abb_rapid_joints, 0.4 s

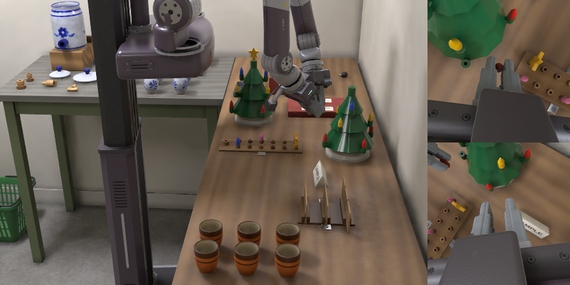R joints 15 20 61 98 -53 -39 2, 429 -175 185, 52 37 -77, 58 -81 0, 20. L joints -11 59 23 85 -91 -31 27, 473 -10 116, 10 -55 -83, -98 -19 1, 11. Torso joints 912. Base. Camera 152 -1692 805, 0 91 -42, 100 -1 -3
T_ROB_R: MoveAbsJ [15.3,19.7,60.7,97.6,-52.7,-38.7,2.5], vmax, fine, tool0;
T_ROB_R: g_MoveTo 19.8;
T_ROB_L: MoveAbsJ [-11.0,58.6,22.8,84.7,-90.6,-31.3,26.8], vmax, fine, tool0;
T_ROB_L: g_MoveTo 10.9;
Set_torso [911.7];
Set_base [0.0,0.0,0.0];

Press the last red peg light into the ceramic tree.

T_ROB_R: MoveAbsJ [15.4,19.7,60.8,97.7,-52.7,-38.7,2.4], vmax, fine, tool0;
T_ROB_L: MoveAbsJ [-10.0,65.4,20.0,77.2,-86.4,-28.4,32.4], vmax, fine, tool0;
T_ROB_L: g_MoveTo 0.3;
Set_base [-0.2,0.0,0.0];
